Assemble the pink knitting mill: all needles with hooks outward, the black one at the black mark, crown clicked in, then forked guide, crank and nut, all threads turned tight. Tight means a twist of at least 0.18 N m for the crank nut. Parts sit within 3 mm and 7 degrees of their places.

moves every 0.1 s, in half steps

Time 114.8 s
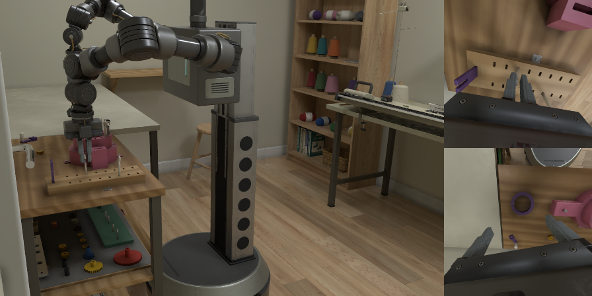C516 R349578720500600500566500425110e363490778 L395613588500600500590500544004e444516565

hold
L500496500
L500480500
L500460500
L501428504500496500500
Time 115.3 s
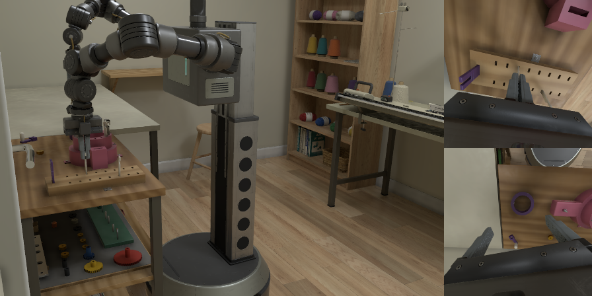C516 R349578720500600500566500425110e363490778 L395609588500600500590500544003e445513565

L502402514500490500500
L501400544500482500500
L501416575499476498500e487434540
L501444602499472498500e472440553
L499468618499472498500e461460556
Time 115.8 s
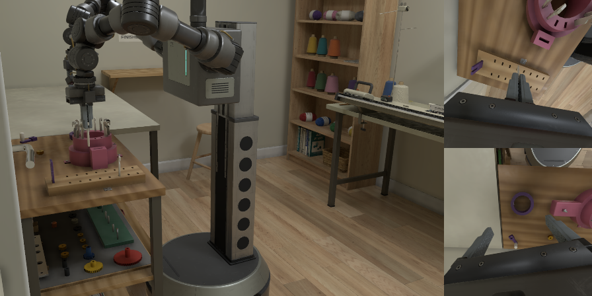C516 R350578720500600500566500425110e363490778 L395587602500600500581500559003e444497572

L500490621502472499500e453486557
L500498621502474499500
L501504611502478499500
L500508594500484500500
L501514563
